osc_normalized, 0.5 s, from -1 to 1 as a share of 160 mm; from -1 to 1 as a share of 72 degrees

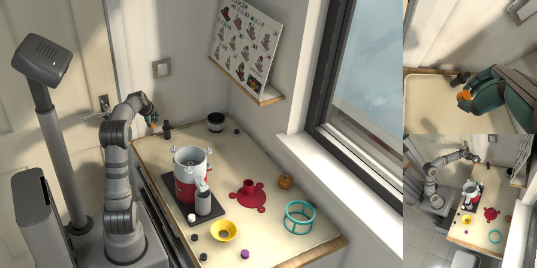R 329 461 173, 0 0 -100, 74 67 0, 16, tips 13 25 104, 18 54 105, 3 53 104. Base. Camera -56 -840 1177, 34 71 -62, 90 -43 0

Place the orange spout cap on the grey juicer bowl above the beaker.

[0.169, -0.684, 0.160, 0.001, 0.000, -0.281, 0.97, 0.000, 0.000, 0.000, 0.000, 0.000, 0.000, 0.000, 0.000, 0.000, 0.000, 0.000, 0.000]
